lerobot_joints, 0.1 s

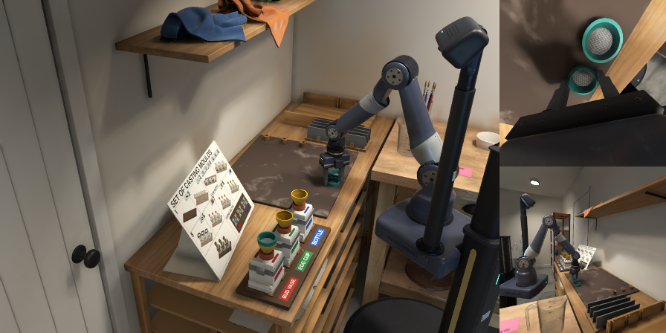R joints -18 35 102 -1 43 36, 433 119 33, 1 -1 -100, -31 -95 0, 55. Torso joints 511. Base. Camera -743 1324 1050, 72 -49 -50, -57 -82 -1
{"j1.pos": -17.9, "j2.pos": 34.6, "j3.pos": 102.4, "j4.pos": -0.5, "j5.pos": 42.7, "j6.pos": 36.1, "grip.pos": 50, "t1.pos": 511.1, "forward.pos": 0.0, "left.pos": 0.0, "turn_left.pos": 0.0}

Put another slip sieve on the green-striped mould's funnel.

{"j1.pos": -18.1, "j2.pos": 33.5, "j3.pos": 102.1, "j4.pos": -0.6, "j5.pos": 44.2, "j6.pos": 36.3, "grip.pos": 41, "t1.pos": 511.1, "forward.pos": 0.0, "left.pos": 0.0, "turn_left.pos": 0.0}
